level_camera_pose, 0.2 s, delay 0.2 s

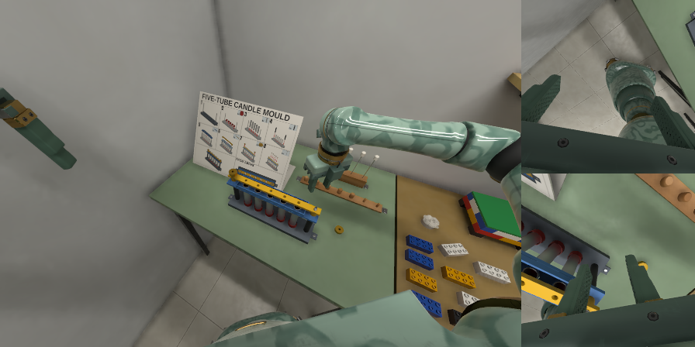R 177 416 327, 1 100 1, 95 -2 31, 42. L -347 175 174, 0 100 0, 98 0 21, 110. Base. Camera 1379, 0 74 67, 100 0 0
R544604332501600501595498531042 L413544294500600500598500521110 B500500500

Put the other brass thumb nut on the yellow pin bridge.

R562618323501600500595499531042 L413544294499600500598501521110
